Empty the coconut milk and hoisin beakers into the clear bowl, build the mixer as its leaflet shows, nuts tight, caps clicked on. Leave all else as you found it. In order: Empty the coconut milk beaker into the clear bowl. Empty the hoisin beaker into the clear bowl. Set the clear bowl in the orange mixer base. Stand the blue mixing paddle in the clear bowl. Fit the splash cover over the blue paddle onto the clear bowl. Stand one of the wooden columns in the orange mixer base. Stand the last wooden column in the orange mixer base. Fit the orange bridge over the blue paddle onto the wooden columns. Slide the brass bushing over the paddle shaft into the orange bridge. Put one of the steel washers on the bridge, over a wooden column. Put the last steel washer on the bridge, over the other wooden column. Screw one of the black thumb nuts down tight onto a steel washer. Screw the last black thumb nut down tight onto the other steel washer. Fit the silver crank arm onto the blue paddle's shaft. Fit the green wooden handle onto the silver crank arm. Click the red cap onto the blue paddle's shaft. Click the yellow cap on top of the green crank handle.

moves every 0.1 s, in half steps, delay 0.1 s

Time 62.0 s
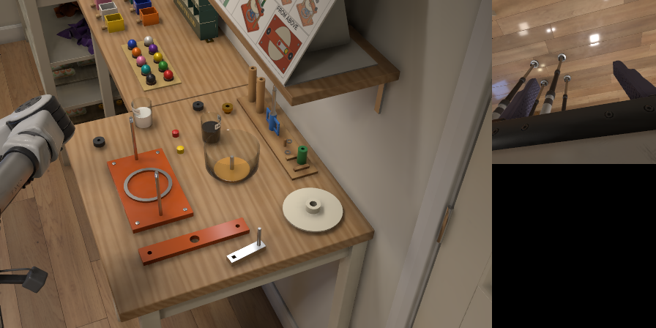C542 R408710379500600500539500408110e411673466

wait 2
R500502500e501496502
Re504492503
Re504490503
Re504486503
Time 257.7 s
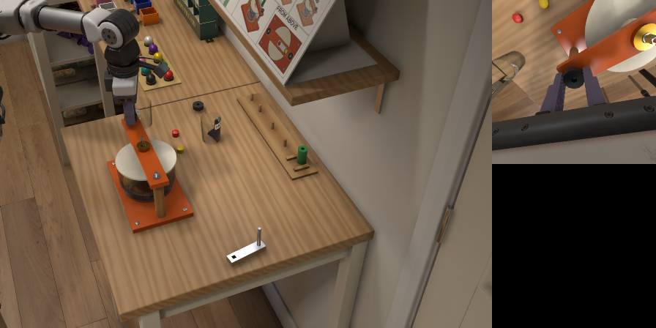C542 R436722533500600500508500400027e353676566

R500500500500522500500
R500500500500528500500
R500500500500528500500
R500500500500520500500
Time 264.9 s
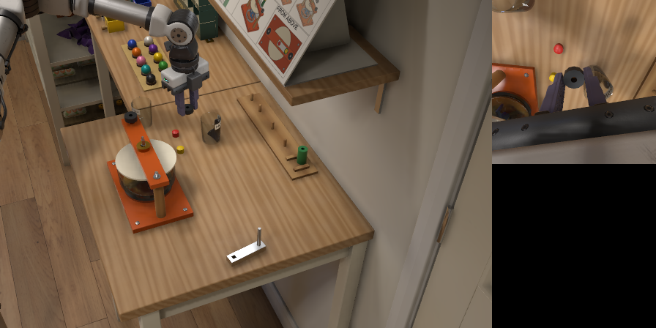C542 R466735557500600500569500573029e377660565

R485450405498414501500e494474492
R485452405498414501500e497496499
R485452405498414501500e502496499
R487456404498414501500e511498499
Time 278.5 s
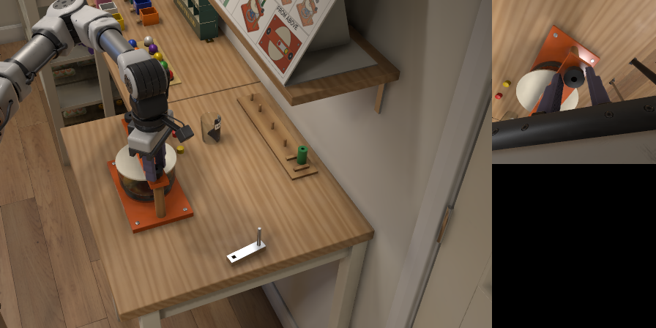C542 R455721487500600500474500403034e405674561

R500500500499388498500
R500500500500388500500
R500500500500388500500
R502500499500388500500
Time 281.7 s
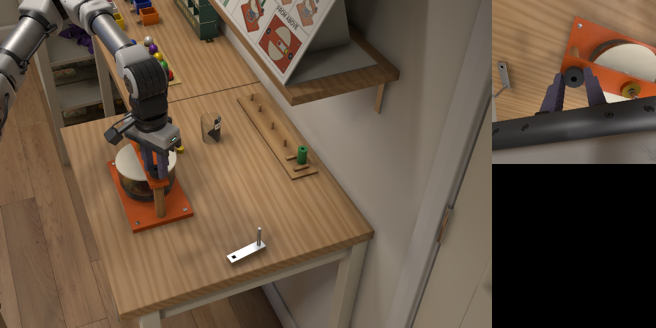C542 R455721487500600500426500567029e401657559

R498502501501614502500
R498502501500612500500
R498502501501612502500
R498502501501612502500
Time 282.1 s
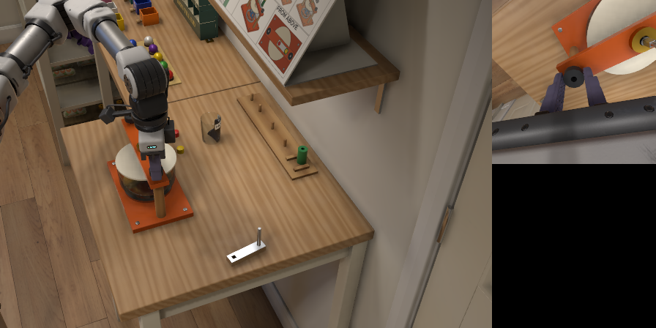C542 R455721487501600500498500600029e403665561

R498502501501612502500
R499502503501612502500
R499502503501612502500e508536503
R499502503500612500500
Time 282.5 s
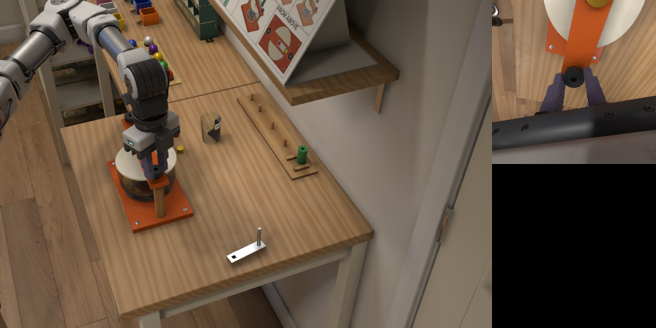C542 R455721487500600500572500570029e404671561

R499502503500612500500e503522501
R499502503503612501500e498490501
R499502503503612501500
R499502503501612502500
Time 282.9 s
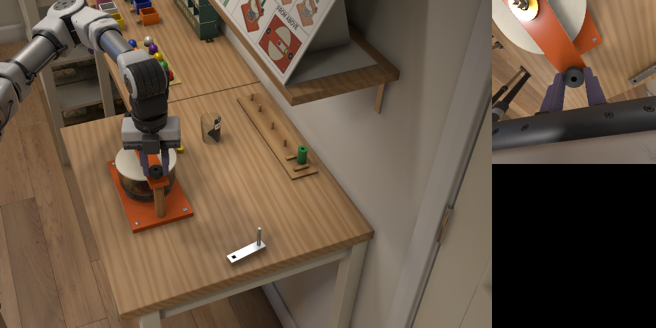C542 R455721487500600500600500496029e405675561

R499502503500612500500e499498498
R499502503500612500500e496482497
R499502503503612501500
R499502503503612501500
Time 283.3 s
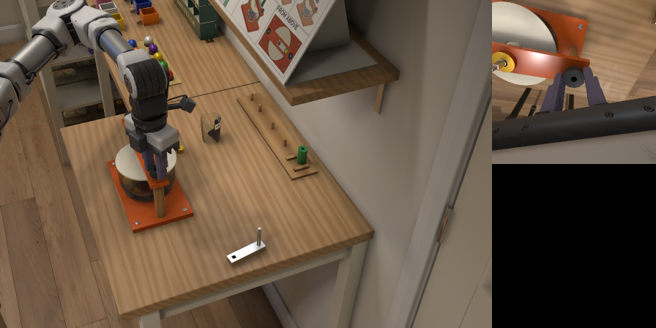C542 R455721487500600500565500424029e405674561

R501502502501612502500e500492500
R501502502501610502500e496486502
R501502502500610500500
R501502502500606500500
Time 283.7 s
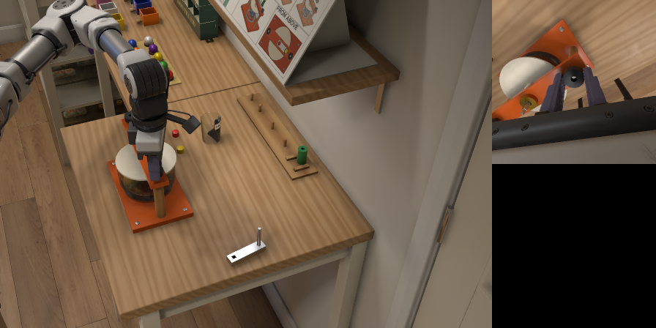C542 R455721487500600500490500400029e405674561

R501502502502594499510
R501502502502566499506
R501502502500538500500
R500502500500518500500
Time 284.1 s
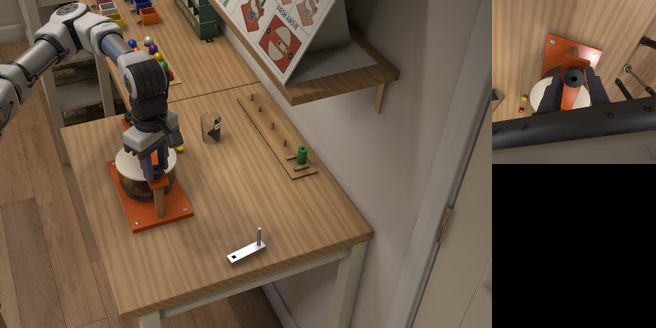C542 R455722487500600500437501423039e406678561

hold
hold
hold
hold
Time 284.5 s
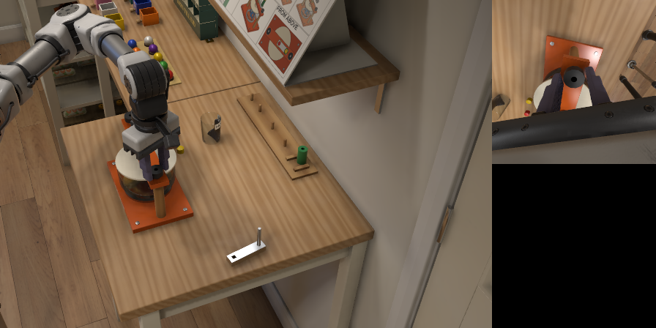C542 R455722487501600500433501426035e406679561

hold
R500500500500470500500
R500500500500438500500
R500500500500412500500
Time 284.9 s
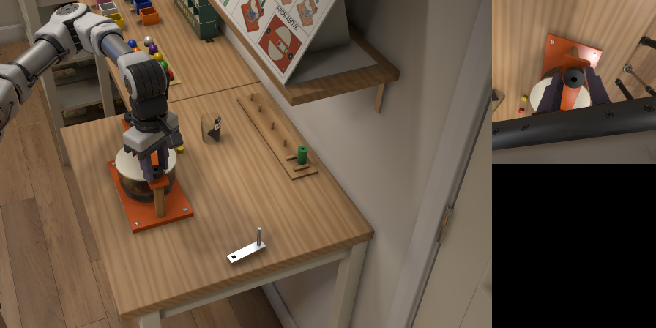C542 R455722487501600500444501417035e406678561

R500500500500398500500
R500500500500390500500
R500500500500388500500
R500500500499388498500
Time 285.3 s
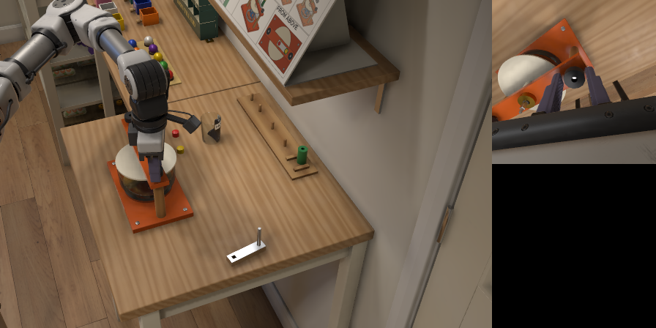C542 R455722487500600501515501401035e405673561

R500500500499388498500
R500500500500388500500
R500500500500388500500
R500500500499388498500
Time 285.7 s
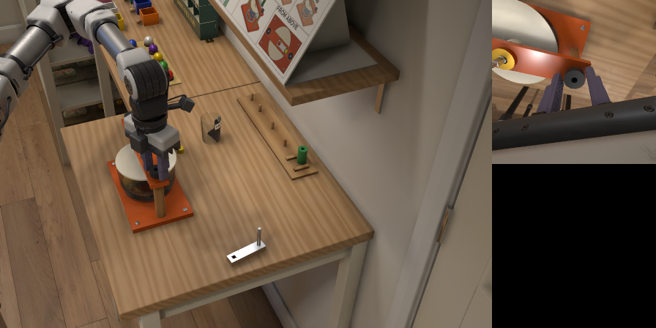C542 R455722487500600501582500443035e403666561

R500500500499388498500
R500498500499388498500
R500498500500388500500
R500500500500390500500
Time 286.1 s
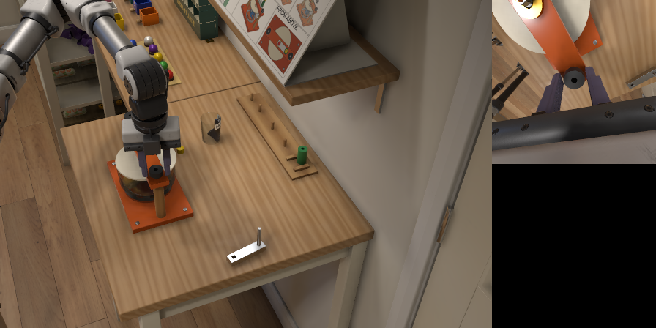C542 R455722487501600501598499521035e401659560

R500500500499390498500e493474495
R500500500499388498500e496500502
R500500500499388498500
R502500499499388498500e500502500
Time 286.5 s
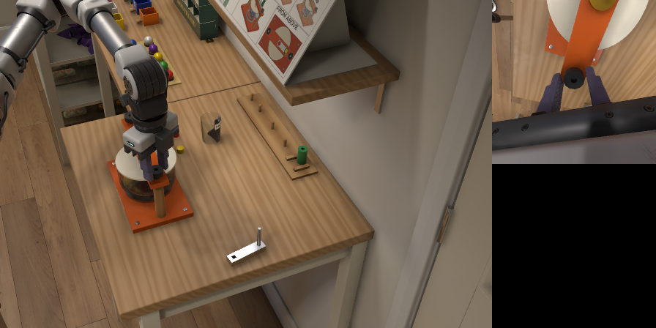C542 R455722487500600501552499586035e400654559

R500500500500388500500e502508504
R500500500498388501500
R500500500500388500500e501502502
R500500500500388500500e500502500
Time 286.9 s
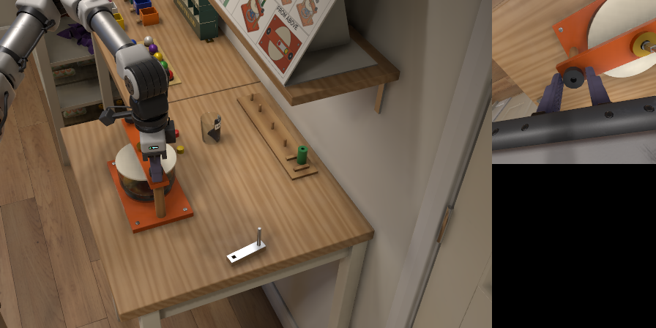C542 R455722487500600500473500596035e400653558

R500500500499390498500e501508502
R501500502500388500500e501504502
R500500500500390500500
R500500500500394500500e496474491
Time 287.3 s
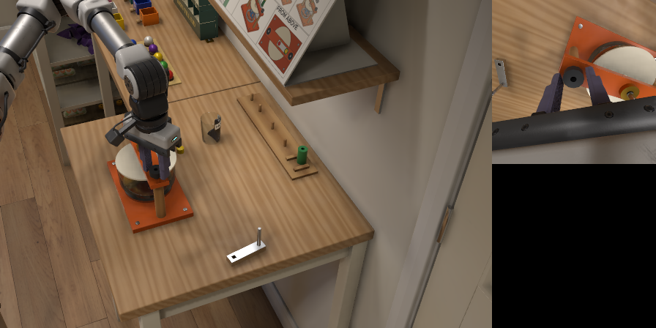C542 R455722487500600500412500547035e400654559

R500500500500406500483e500502500
R500500500500434500500e503516505
R500500500500466500500
R500500500500512500500
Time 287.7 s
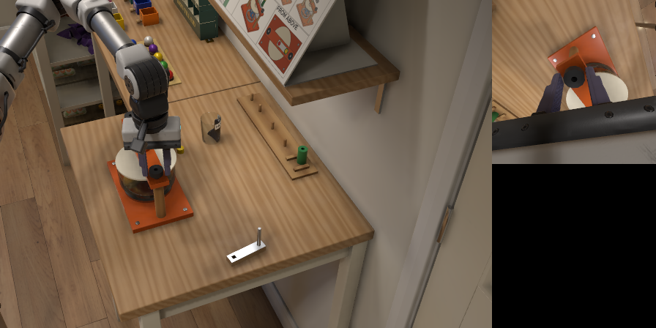C542 R455722487500600500400500491035e400654558

R500500500500554500500
R500500500500586500500
R500500500500602500500e507538510
R499502498500610500500
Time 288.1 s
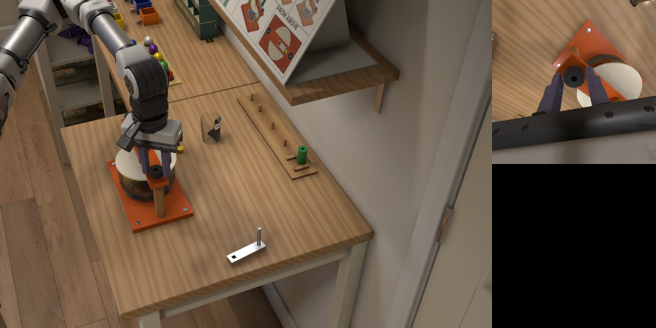C542 R455722487500600500406500533029e401657559

R499502498500612500500
R497502499500612500500
R498502501501612502500
R498502501501612502500e509538505
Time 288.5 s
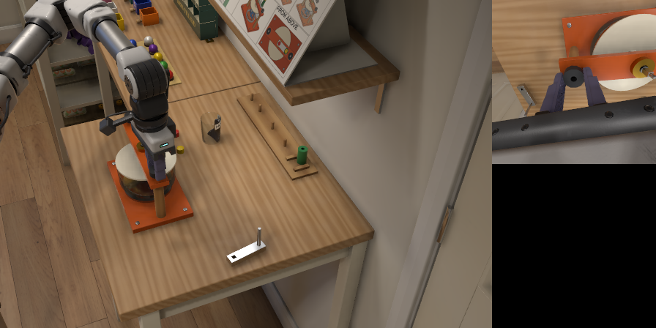C542 R456722487501600500459500591028e402664561

R498502501501612502500
R496502502501612502500
R496502502501612502500
R496502502501612502500
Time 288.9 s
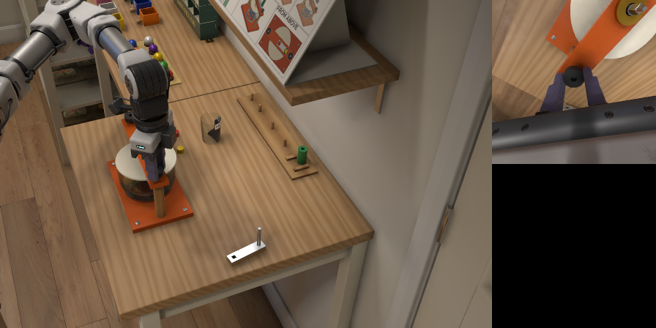C542 R456722487500600500538500592028e404671561

R497502504500612500500
R497502504500612500500e497498499
R497502504503612501500
R497502504503612501500
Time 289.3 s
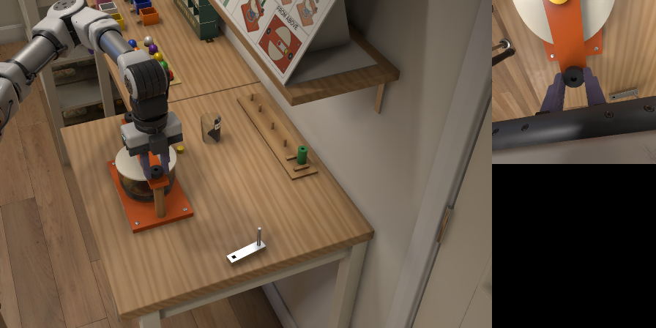C542 R455722487501600499594500535028e405675561

R499502503503612501500e502516504
R500502504501610502500e497484499
R500502504501610502500e496480500
R500502504500612500500
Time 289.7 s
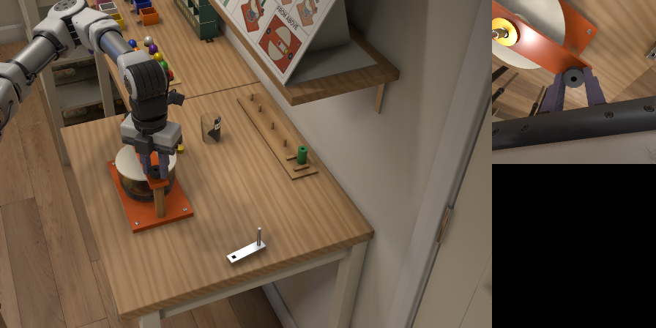C542 R455722487500600500590500457028e405675561

R500502504502612499500e502510499
R502502504502612499500e497486499
R502502504502612499500
R502502504501612502500
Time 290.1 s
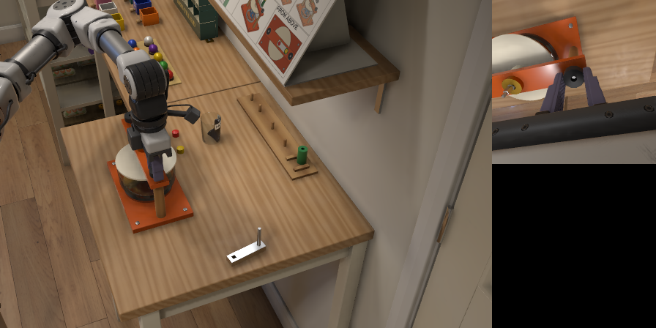C542 R455722487501600500530500405028e405675561

R501502502501610502500
R501502502502604499500
R501502502500594500510
R501502502500566500507
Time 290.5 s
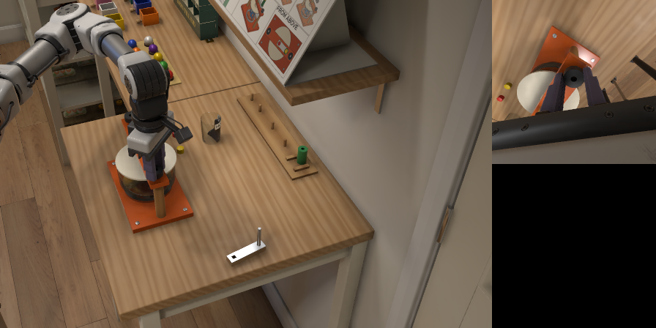C542 R455722487500600500454500411028e406679561

R501502502502538499500
R501502502502518499500
hold
hold
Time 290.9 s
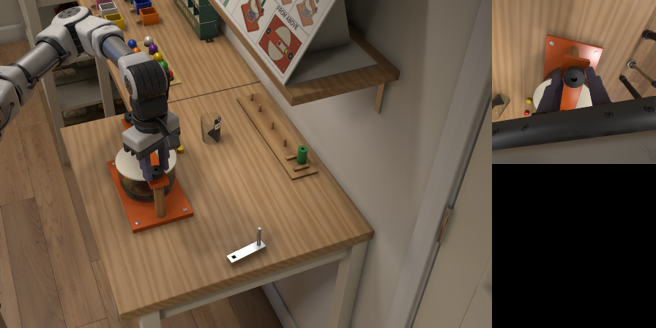C542 R455722487500600501433501426035e406680561

hold
hold
hold
R500500500500470500500
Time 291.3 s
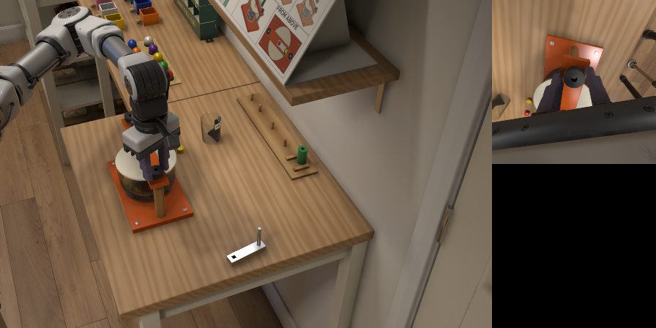C542 R455722487500600501433501426035e406680561

R499500498499438498500
R500500500499412498500
R500500500500398500500
R500500500500390500500
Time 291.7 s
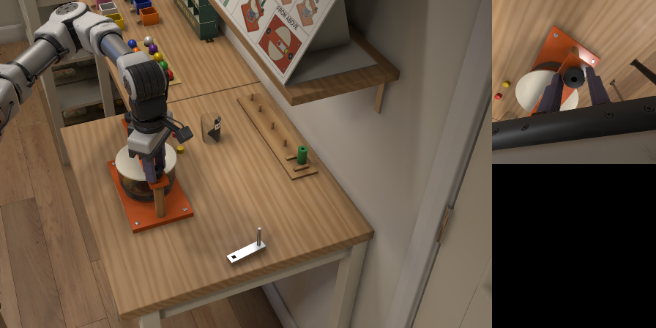C542 R455722487501600501475501403035e406678561

R502500499499390498500
R500498500499390498500
R500498500498388501500
R500500500498388501500
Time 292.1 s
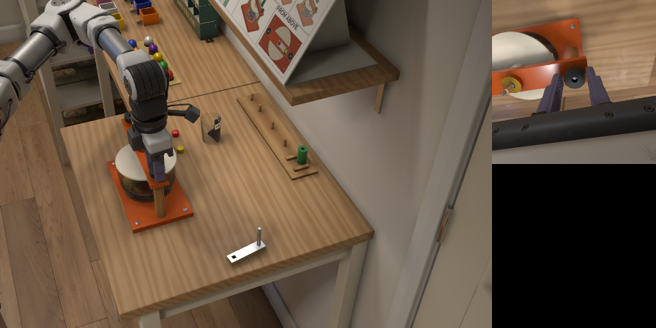C542 R455722487501600501552500415035e404672561

R502500499499390498500
R500500500500390500500
R500500500500388500500
R500500500500388500500
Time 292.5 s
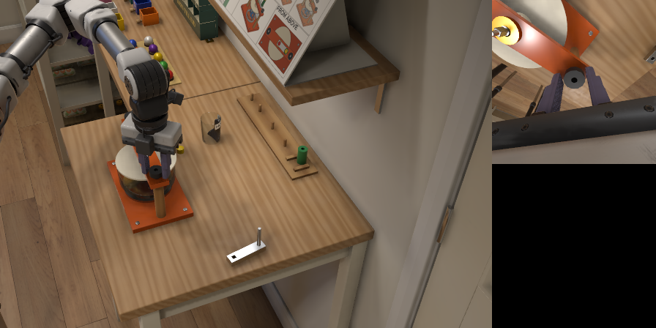C542 R455722487500600500598500479035e403665561

R500498500499390498500
R500498500499390498500
R500500500500388500500e494468492
R500500500500388500500
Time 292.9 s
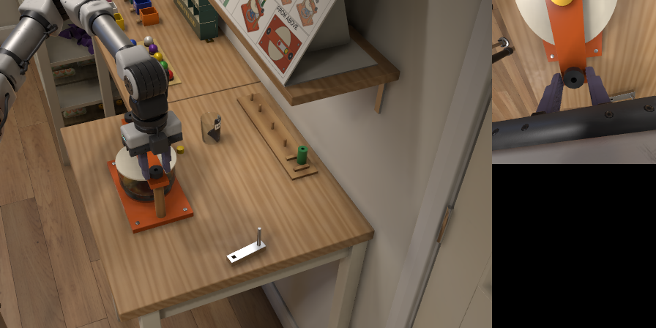C542 R455722487500600500583500556035e401658559

R502500499499390498500e498488496
R499500498499390498500e499504503
R499500498500390500500
R500500500500388500500e502502499
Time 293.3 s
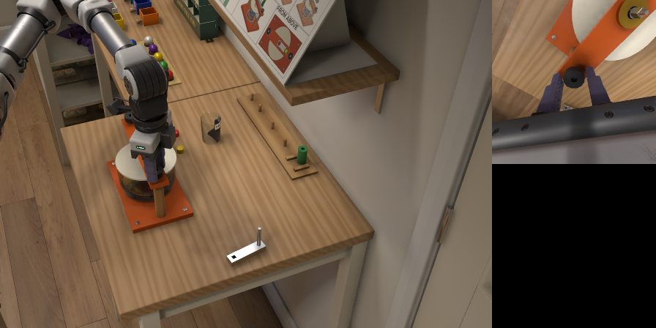C542 R455722487500600500516500599035e400654559

R500498500500388500500e501504502
R500500500499390498500e499496498
R500500500500390500500e500500500
R500500500500396500500e500500500
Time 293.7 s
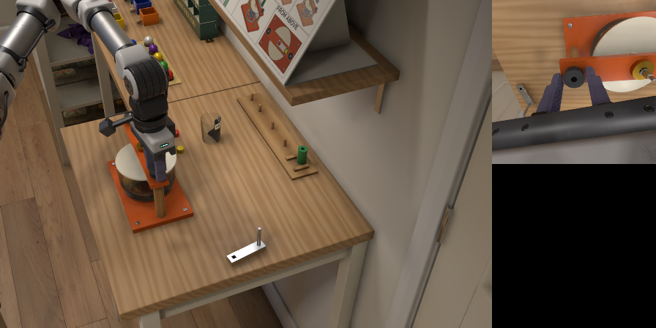C542 R455722487501600500440500580035e400653558

R502500499500406500483e502498499
R500500500500434500500
R500500500500466500500e500500500
R500500500500510500500
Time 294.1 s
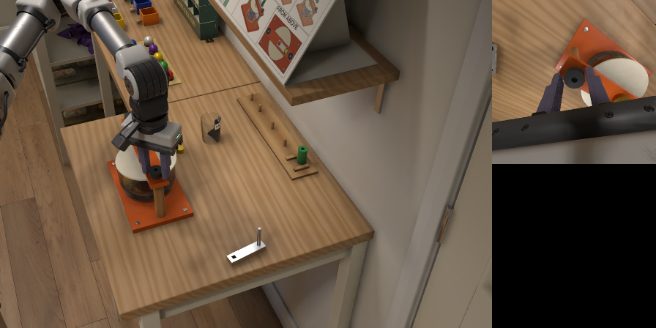C542 R455722487500600500406500534029e400653558

R500500500500550500500
R500500500500582500500
R500500500500600500500
R500500500500606500500
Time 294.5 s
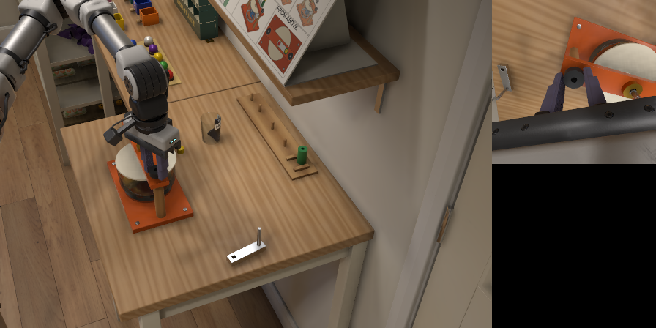C542 R455722487500600500427500568028e401656559

R500500500500606500500
R500500500500606500500e509536505
R500500500500606500500
R500500500500606500500
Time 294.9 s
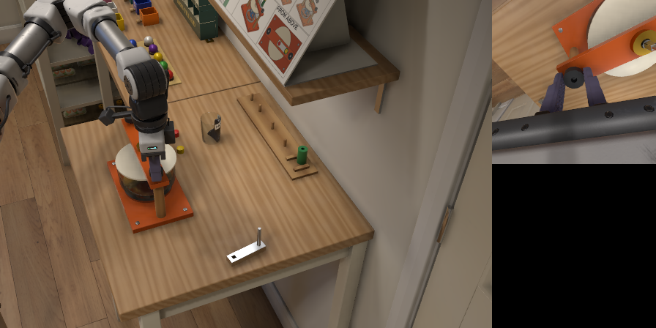C542 R455722487500600500496500600028e402664561

R500500500501606502500
R500500500501608502500
R500500500500608500500e509532500
R500500500500606500500
